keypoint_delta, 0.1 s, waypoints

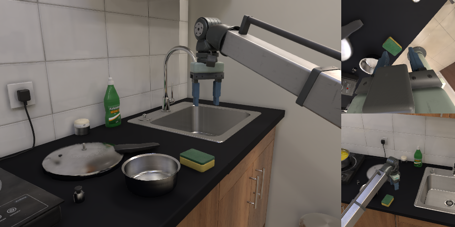R 112 175 792, 0 100 0, 99 0 17, 56. Camera 366, 0 26 97, 100 1 0

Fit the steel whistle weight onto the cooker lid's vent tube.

R455509465500500500500500500
